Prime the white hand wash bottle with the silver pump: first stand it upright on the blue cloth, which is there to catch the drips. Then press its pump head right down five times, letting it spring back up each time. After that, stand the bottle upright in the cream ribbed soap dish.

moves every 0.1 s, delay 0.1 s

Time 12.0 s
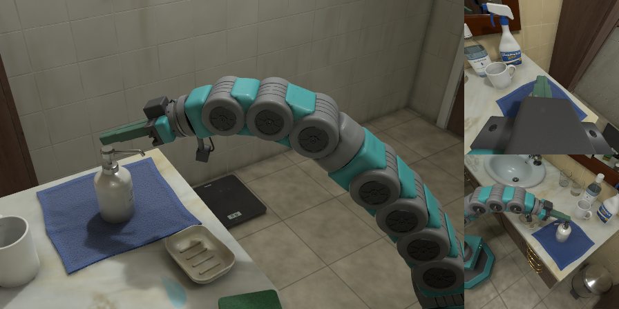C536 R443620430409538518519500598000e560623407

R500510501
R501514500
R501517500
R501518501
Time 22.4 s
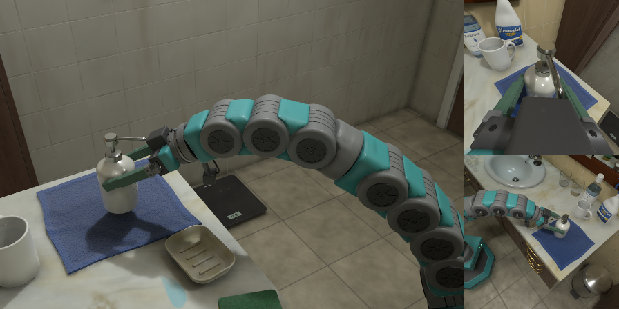C536 R447637426415550515517500598068e563623405

R545496469500495500500
R545500468500495500500
R544501468500495500500
R543500469500495499500
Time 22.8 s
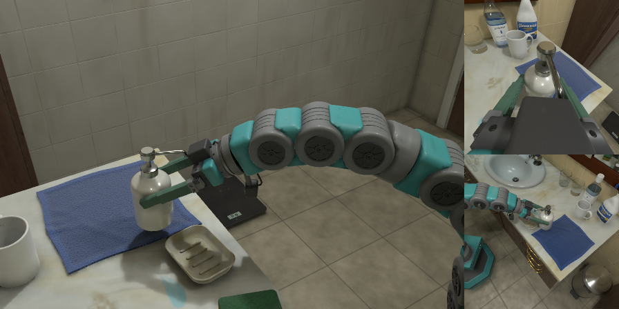C536 R469637410413549508510500600068e588616397

R539499472500496499500
R533500476500497500500
R524498483499497500500
R515500491
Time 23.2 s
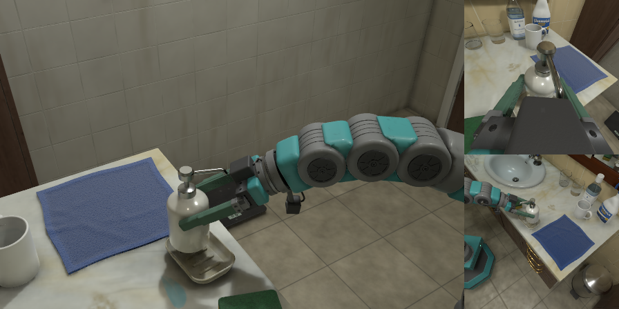C536 R483637399413550504505500600068e603614392

R507499496500499500500
hold
R501497501
hold
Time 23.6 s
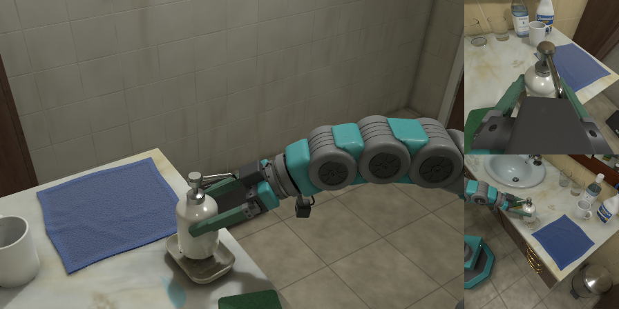C536 R484638398414550503504500600068e605614392

hold
hold
R501502501
R502507501
R502512501
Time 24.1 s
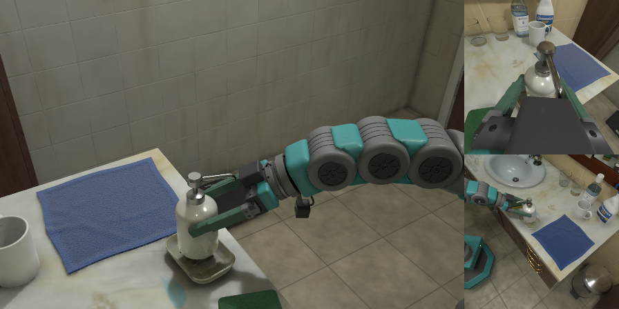C536 R484639398413550503504500600068e605615392

R502515500
R501513500
R501508501500500500512
hold
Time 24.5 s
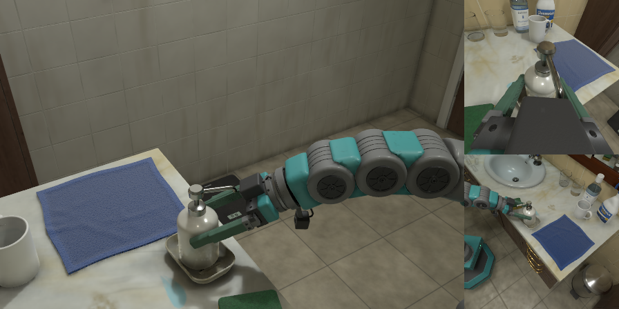C536 R484645398413550503504500600068e606616392

R501500501
hold
hold
hold
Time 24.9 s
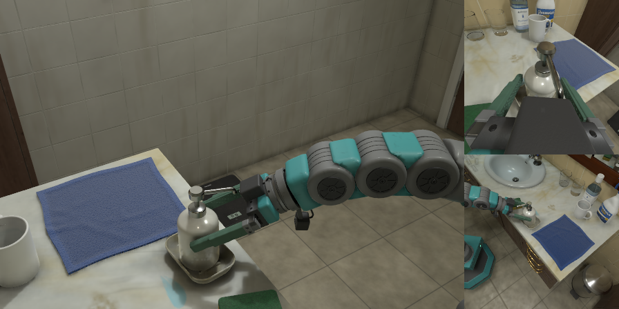C536 R485645398413550503504500600080e606616392

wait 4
R500500501
hold
R500500501
hold
hold
R504497501
R509495501
R517490501
